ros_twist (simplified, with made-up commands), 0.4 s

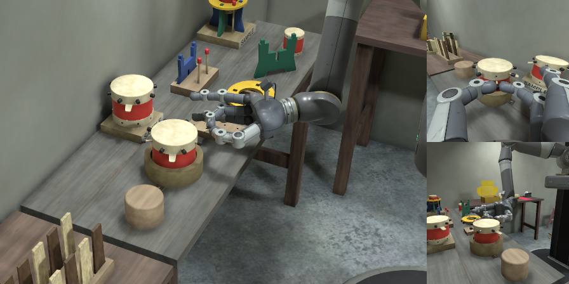R 612 -11 98, 82 56 -10, 57 -82 2, 4, tips 0 -15 158, 30 94 176, 0 12 160, -30 94 176. Camera 208 1260 1021, 24 -78 -58, -95 -32 3

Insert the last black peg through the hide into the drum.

twist: {linear: {x: 0.014, y: 0.010, z: 0.000}, angular: {x: 0.03, y: -0.02, z: -0.03}}
gripper: {position: 0.000}
thumb: {thumb_x: 0.000, thumb_y: 0.000, thumb_z: 0.000}
index: {index_x: 0.000, index_y: 0.000, index_z: 0.000}
middle: {middle_x: 0.000, middle_y: 0.000, middle_z: 0.000}
ring: {ring_x: 0.000, ring_y: 0.000, ring_z: 0.000}
